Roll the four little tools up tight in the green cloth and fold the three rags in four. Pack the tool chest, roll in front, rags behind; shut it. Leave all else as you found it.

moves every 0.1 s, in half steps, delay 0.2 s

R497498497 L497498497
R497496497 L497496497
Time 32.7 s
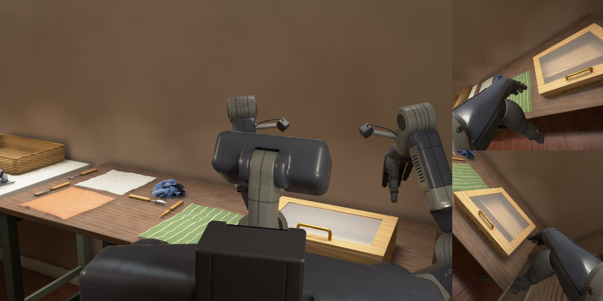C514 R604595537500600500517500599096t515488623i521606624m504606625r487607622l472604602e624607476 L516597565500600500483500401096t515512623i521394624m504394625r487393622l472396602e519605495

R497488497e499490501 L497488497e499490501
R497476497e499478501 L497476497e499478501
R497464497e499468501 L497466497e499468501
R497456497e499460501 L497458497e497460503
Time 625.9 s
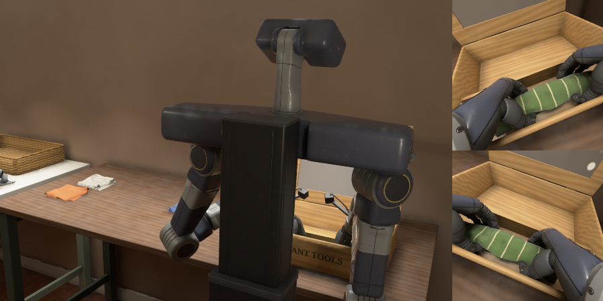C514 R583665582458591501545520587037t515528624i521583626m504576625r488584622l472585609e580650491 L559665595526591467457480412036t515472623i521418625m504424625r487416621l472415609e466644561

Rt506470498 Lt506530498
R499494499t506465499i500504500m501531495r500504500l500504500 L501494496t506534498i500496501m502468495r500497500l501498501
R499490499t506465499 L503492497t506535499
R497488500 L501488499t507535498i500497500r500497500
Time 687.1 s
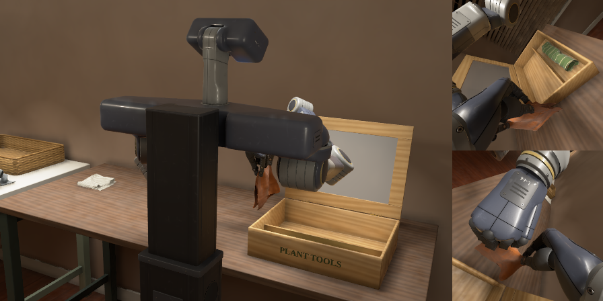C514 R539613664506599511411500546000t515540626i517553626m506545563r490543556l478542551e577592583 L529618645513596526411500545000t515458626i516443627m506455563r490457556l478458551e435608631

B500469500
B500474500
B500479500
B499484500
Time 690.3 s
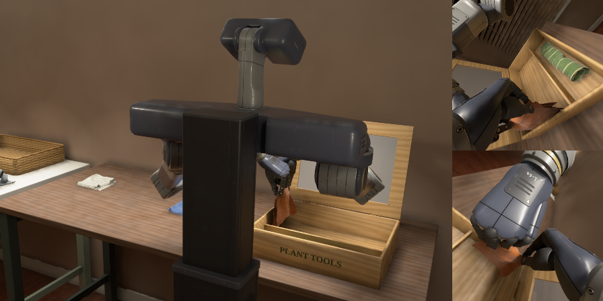C514 R554629655507599513411500545000t515540626i517553626m506545563r490543556l478542551e596602569 L544633636513596526411500545000t515458626i516443627m506455563r490457556l478458551e452617613

R504530496 L501528496
R507528493 L501526496
R511524491500500503500 L505524494501498501500
R518522490503498506500 L510524493503498503500
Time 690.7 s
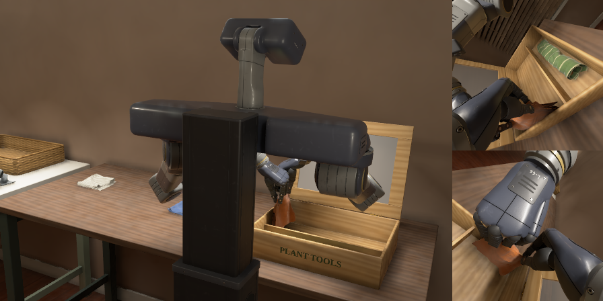C514 R554636655507599514411500545000t515540626i517553626m506545563r490543556l478542551e596606567 L544639636513596526411500545000t515458626i516443627m506455563r490457556l478458551e451620610

R522520488504498507500 L517520491504498504500
R525520485503500506500e518516481 L519518488503498506500
R524520484503500506500 L521518487503498506500
R525520485503498506500 L521518487503498506500
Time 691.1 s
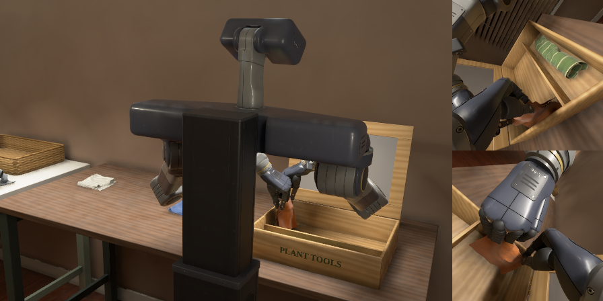C514 R558642653503599516411496544000t515540626i517553626m506545563r490543556l478542551e598610564 L546645634510596528410497544000t515458626i516443627m506455563r490457556l478458551e452622609

R524518487502498507500 L522518488503498506500
R522518488502498507500 L521518487503498506500
R522522485503500506500 L519518488503498506500
R522522485503500506500 L519518488503498506500
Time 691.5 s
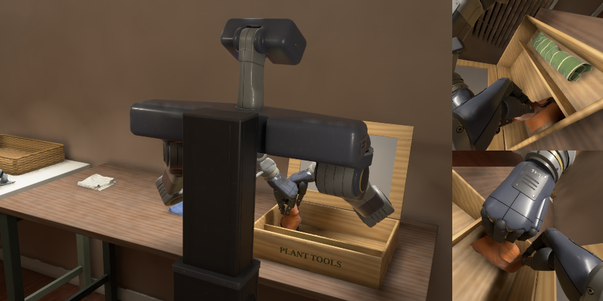C514 R563647650499598518410491543000t515540626i517553626m506545563r490543556l478542551e601614559 L551649632506595530410492543000t515458626i516443627m506455563r490457556l478458551e456623610

R521520487503500506500 L521518487503498506500
R522520488503498506500 L519518488503498506500
R521522487502498504500 L519518488503498506500
R521522487502500504500 L519518488504498504500
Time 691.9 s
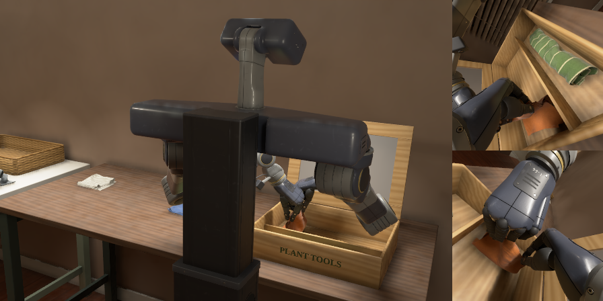C514 R567652648494598520411486543000t515540626i517553626m506545563r490543556l478542551e602619555 L555654630501595532410487541000t515458626i516443627m506455563r490457556l478458551e460623611

R519522488503500506500 L519518488504500504500
R522522488503498506500 L519518488502500504500
R521522487503498506500 L519518488502498504500
R521522487 L518520490503498506500
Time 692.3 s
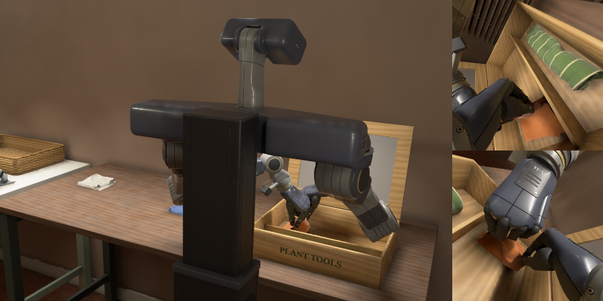C514 R571656646491597522411482542000t515540626i517553626m506545563r490543556l478542551e603622551 L559657628498594534410483540000t515458626i516443627m506455563r490457556l478458551e464623611

R521522487502500504500 L519520488503498506500e521494506
R521522487503500506500 L519518488504498504500
R519522488503500506500 L519518488504498504500
R519520488502498504500 L519518488502498504500
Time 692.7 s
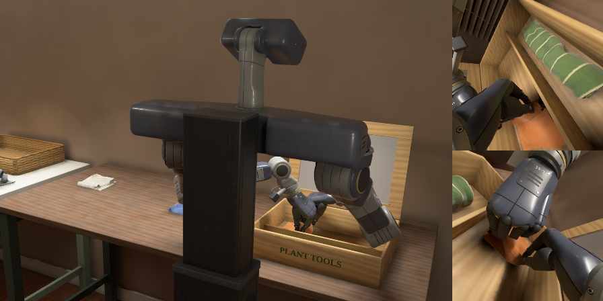C514 R576662643487596523412478541000t515540626i517553626m506545563r490543556l478542551e603625548 L563662626493593536410479538000t515458626i516443627m506455563r490457556l478458551e469622612

R519518488502498504500 L515518490502498504500
R515516490503500503500 L514514491
R511512491503500503500 L510510493501500501500
R508508494 L505506494501500501500
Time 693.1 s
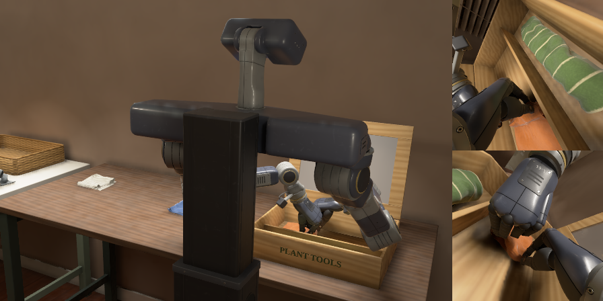C514 R581666641483595525412474540000t515540626i517553626m506545563r490543556l478542551e603626545 L567667624489592537410475536000t515458626i516443627m506455563r490457556l478458551e474622612

L503504497
hold
hold
hold
